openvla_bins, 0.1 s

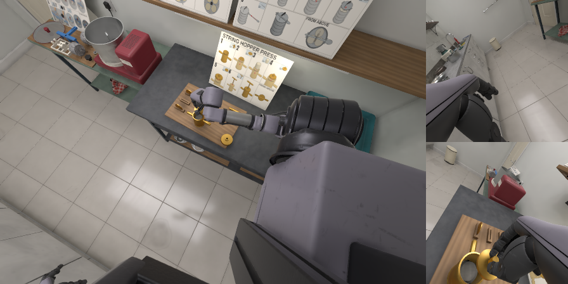R -76 -184 826, 0 31 95, -64 -73 24, 7, tips 15 33 125, 21 56 126, 5 55 126, -12 42 59, -27 39 53. L -552 519 608, 0 31 95, 94 33 -11, 96, tips 15 12 123, 26 -105 124, 5 -106 125, -16 -106 122, -40 -102 103. Base. Camera 892, 0 -31 -95

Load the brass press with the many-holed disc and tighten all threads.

126 133 132 128 128 128 0 128 128 128 128 128 128 128 128 128 128 127 129 128 128 128 128 128 128 128 128 128 255 128 128 128 128 128 128 128 128 128 128 128 128 128 128 128 128 128 128
